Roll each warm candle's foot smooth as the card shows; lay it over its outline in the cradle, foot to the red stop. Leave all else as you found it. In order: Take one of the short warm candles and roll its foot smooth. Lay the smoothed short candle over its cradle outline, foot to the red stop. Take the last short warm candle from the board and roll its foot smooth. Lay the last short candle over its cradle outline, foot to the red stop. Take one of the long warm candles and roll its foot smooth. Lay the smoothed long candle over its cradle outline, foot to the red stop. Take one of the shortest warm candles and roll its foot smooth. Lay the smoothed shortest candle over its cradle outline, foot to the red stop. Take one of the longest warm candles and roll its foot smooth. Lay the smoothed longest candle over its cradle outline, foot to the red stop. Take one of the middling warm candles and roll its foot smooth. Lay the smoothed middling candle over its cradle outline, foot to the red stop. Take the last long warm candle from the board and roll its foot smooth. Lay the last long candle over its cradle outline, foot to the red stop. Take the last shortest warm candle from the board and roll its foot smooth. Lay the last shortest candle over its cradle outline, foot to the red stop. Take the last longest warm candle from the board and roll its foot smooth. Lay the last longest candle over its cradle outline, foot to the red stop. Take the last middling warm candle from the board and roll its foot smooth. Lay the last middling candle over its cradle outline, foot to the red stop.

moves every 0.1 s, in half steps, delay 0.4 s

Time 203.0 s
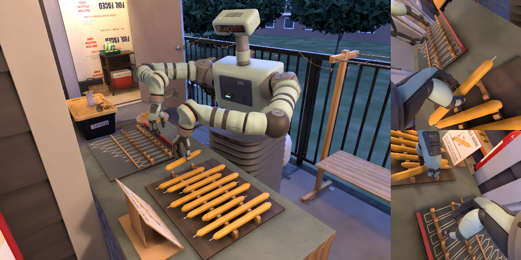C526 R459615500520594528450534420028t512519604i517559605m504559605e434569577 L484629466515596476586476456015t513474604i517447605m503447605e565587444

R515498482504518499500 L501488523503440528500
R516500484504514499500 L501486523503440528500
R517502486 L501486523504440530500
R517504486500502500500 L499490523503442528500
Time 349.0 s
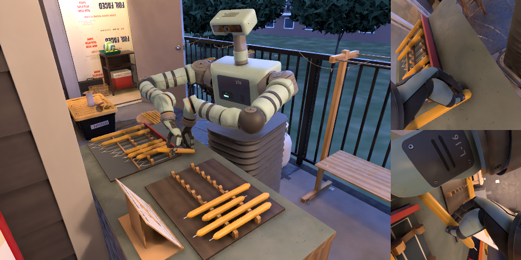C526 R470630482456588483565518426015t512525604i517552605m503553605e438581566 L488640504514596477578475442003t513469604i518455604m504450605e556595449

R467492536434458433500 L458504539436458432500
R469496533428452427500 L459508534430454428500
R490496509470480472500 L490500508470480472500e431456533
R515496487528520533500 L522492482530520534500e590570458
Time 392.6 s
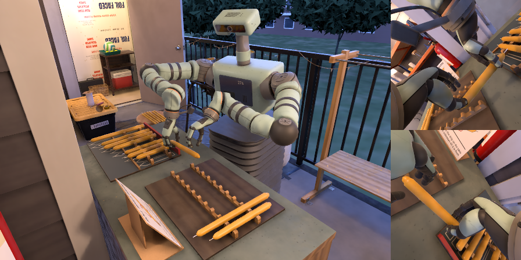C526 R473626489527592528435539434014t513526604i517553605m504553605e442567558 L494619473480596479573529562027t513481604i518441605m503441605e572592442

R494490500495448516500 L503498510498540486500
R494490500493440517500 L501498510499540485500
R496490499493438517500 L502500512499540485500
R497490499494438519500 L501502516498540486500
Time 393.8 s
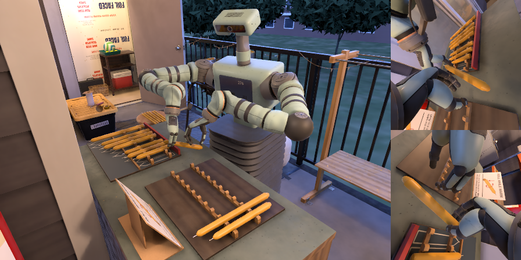C526 R469624486469594514520521404014t513526604i517553605m504553605e438577565 L495623485496599486597500477027t513481604i518441605m503441605e575588441

R515518495497468509500 L491522549500532487500
R520520496497482505500 L494522533499524492500
R520518496499492503500 L499518517499514496500
R516512497 L502514508
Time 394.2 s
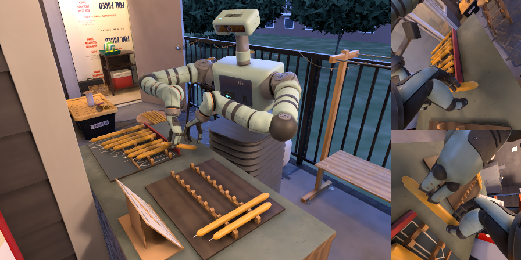C526 R470626485455589492556521420014t512526604i518553605m504553605e437582568 L492629499504599484584488447027t513481604i518441605m503441605e563590445

R508506499 L503508501500502500500
R504502501 L502502499
R503498501
hold
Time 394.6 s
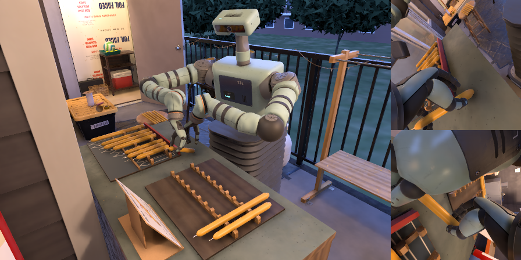C526 R473631483454588487563522425014t512526604i518553605m504553605e438586566 L491634504506598483576484437027t513481604i518441605m503441605e559592447

hold
L500504500500496500500t500495500i500505500m500505500
L498512501499494503500t500490500i500510500m500510500
L496512501499494503500t500495500i500502500m500501500
L498508501t500500501i500501500m500501500
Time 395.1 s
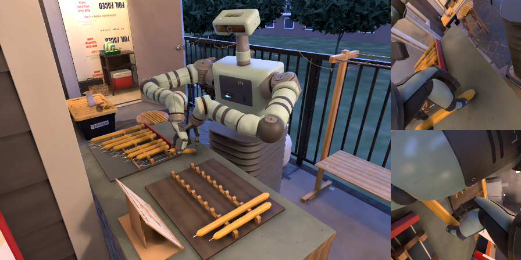C526 R473631483454588487563522425014t512526604i518553605m504553605e438586566 L491635504506598483576484437027t513481604i518441605m503441605e559593447

Lt500497500i500504500m500504500
L501500502t500496500i500505500m500505500
Lt500497500i500503500m500503500
Lt501491497i499505498m500502499
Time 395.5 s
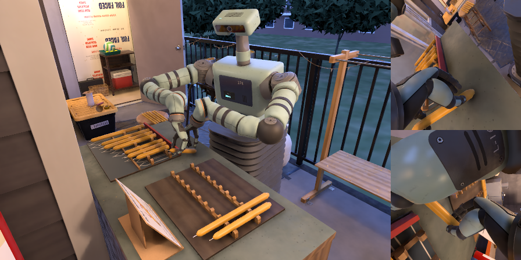C526 R473631483454588487563522425014t512526604i518553605m504553605e438586566 L490638503506598482578485440016t513474604i518446605m503445605e559595448

R503496501503502503500 L504496499501500504500t500499500i500501500m500501500
R506498498516512518500 L511500494514512518500t500494498i500504499m500503499
R508498493530522534500 L519506488530524534500t501489496i500507497m500504498e593576489
R511498490534524539500 L520510479535524537500t499502501i500499501m500500501e602582498
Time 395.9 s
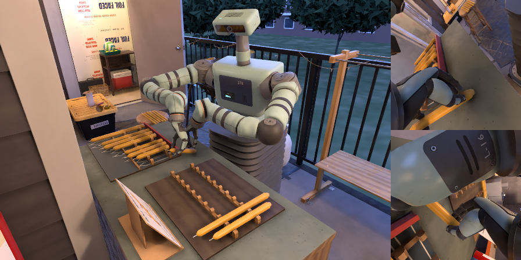C526 R473631483454588487563522425014t512526604i518553605m504553605e438586566 L490638503506598482578485440009t513471605i518450605m503450605e559595448

R512496492524518530500 L513510481526518529500m500499501e571558506
R499492504488494489500 L494508500489492491500t499507502m500498501e475488502
R485490518450466449500 L476504518452464450500t499506501i500499500m500501500e370416508
R473494526433452429500t503518494m500492497 L462504531435452429500e314374541
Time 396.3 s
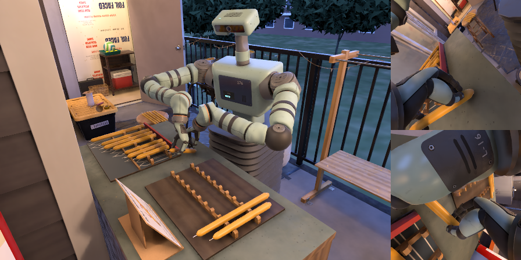C526 R473631483439579506549543424014t512526604i518553605m504553605e445578552 L491639502488599498572507430000t513464602i518455604m503453604e575607446

R474498523435454431500 L465506528435454431500m500503500e323378576
R494496506482488483500 L495498504482488483500
R515494489535528543500 L526490483538526545500t500496500
R533496472563546570500 L544492467565546571500
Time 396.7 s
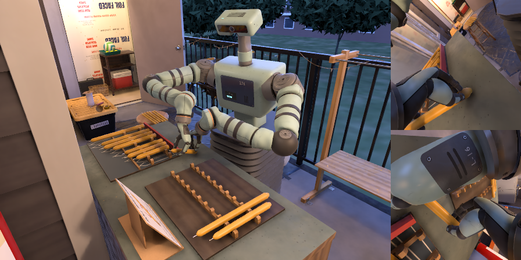C526 R474631483454588486563521425014t512527604i518554605m504553605e437590572 L490640502506598482579484440009t513472605i518452605m503449606e553593450

R529498474565546571500 L541498464565548571500t500497500m500500499
R506492498521516525500 L511500488521514525500t499497500
R485488519466478465500 L479500519466474467500
R471496533438456432500 L458504539438456432500t499498499
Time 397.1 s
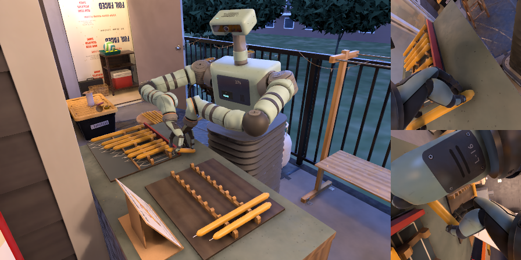C526 R472631484454588487562521425014t513526604i518553605m504553605e441583560 L489640503505598482579485440009t513473605i518451605m503451606e566601447

R469500529432452425500 L459506534434450425500m501503499
R490496508470480472500 L490500508472480471500t499494498
R515494487526522536500 L524492482530522534500t499493498m500501500e591570456
R535498472560544567500 L544492467564544568500t499494498m499500500
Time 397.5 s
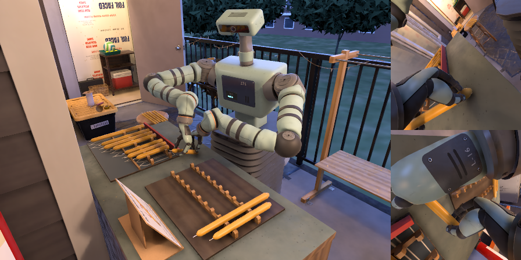C526 R474631482452587490561525425014t512526604i518553605m504553605e437588570 L491640502503599484578488439010t513473606i518451605m503450605e555594450

R531498473568548573500 L545498462568548575500
R509492495531524536500 L516500484531522538500
R487490517476484476500 L482500514476482478500t500497500
R472496530444458436500 L462502538444458436500t500499500i500501500m501502499
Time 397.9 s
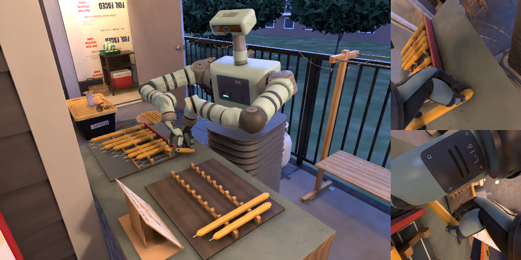C526 R473632483449586492559527424014t512526604i518553605m503553605e440584562 L490640502501599486577490437007t512470604i518451605m503450605e564600447

R470500531431450424500 L457506537431450424500t501495499i500504499m501503499
R485498511459474459500 L481504512461472458500t501493498
R510494491516514522500 L517494486518512524500t500498499i500499500m500501500
R532496475556540562500 L541492470559542565500t500499500
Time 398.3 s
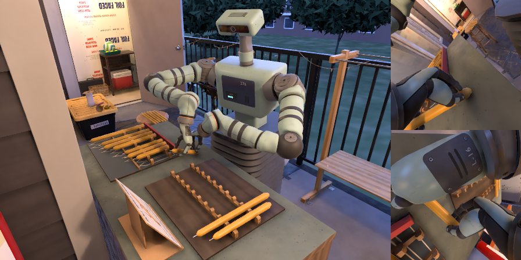C526 R473631483456588485564519426014t512526604i518553605m503553605e438587568 L490640502508598480579482441008t512471605i518451605m503449605e557596449

R535498472568550575500 L545498462568550575500i500497501e692640463
R515494489541532548500 L522500478541530548500e616586494
R492490513486492488500 L490500509486490490500m500502500
R476494529447462441500 L467502534447462441500t499500500m500504500
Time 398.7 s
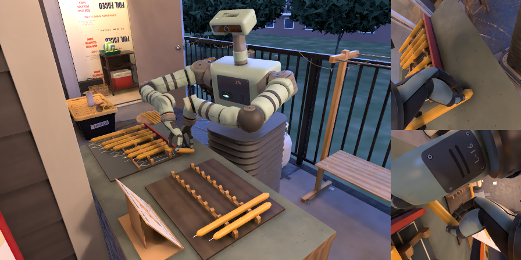C526 R472631484460589481566514427014t513526604i518553605m503553605e439585564 L488640504512597477580477444006t513470604i518453605m504450605e562598447

R468498531434450425500 L457506537434450425500
R480498515450464449500 L475504519452462448500t499497499m500503499
R504496494501504508500 L508494493505502509500t499494499m500500499
R527498479549536554500 L534490476551536555500t499494499
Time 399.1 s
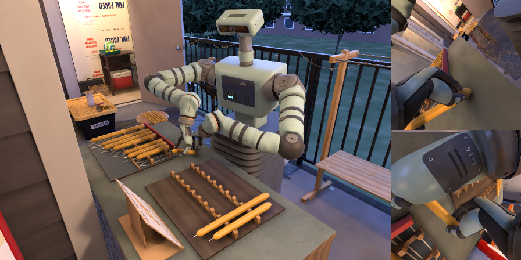C526 R475631482447584496556532424014t512526604i518553605m503553605e438585566 L492640501497599488576495435009t513472605i518451606m504449606e559597448

R535498472565548571500 L545494464568548573500m500499500
R520496485554540562500 L531500471554540562500t499496499
R498492507504504507500 L498500501502502508500e515518501
R480492523455470452500 L473502526455468453500m500503499
